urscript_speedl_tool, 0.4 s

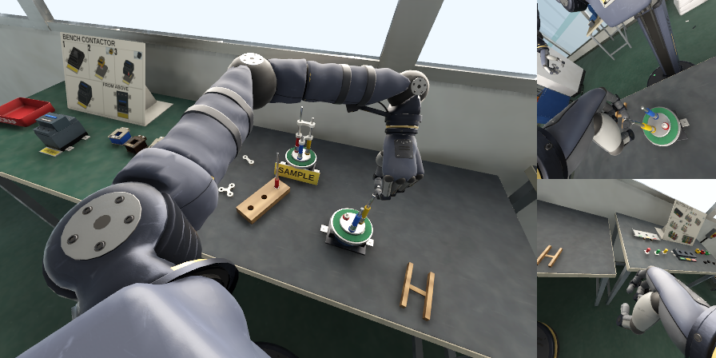R 494 363 -183, -17 97 19, 76 0 65, 11, tips 17 28 106, 18 66 108, 6 43 74, -10 40 66, -21 39 59. L 254 407 339, 1 100 0, 10 0 99, 0, tips 18 -37 106, 19 -53 108, 7 -45 62, -10 -43 56, -22 -42 51. Base. Head 50 47. Camera 603, 0 73 68, 100 0 0

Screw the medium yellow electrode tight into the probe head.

speedl(in_tool([0.000, 0.000, 0.000, 0.00, 0.00, 0.00]), a=5) # right
rq_move(226) # right
set_thumb([0.000, 0.000, 0.000]) # right
set_index([0.000, 0.000, 0.000]) # right
set_middle([0.000, 0.000, 0.000]) # right
set_ring([0.000, 0.000, 0.000]) # right
set_little([0.000, 0.000, 0.000]) # right
speedl(in_tool([0.004, -0.006, 0.000, 0.00, 0.00, 2.08]), a=5) # left
rq_move(254) # left
set_thumb([0.000, -0.002, -0.002]) # left
set_index([-0.001, 0.002, -0.002]) # left
set_middle([0.000, 0.003, 0.003]) # left
set_ring([0.000, 0.000, 0.000]) # left
set_little([0.000, 0.000, 0.000]) # left
set_base([0.000, 0.000, 0.000])
set_head([0.00, 0.00])
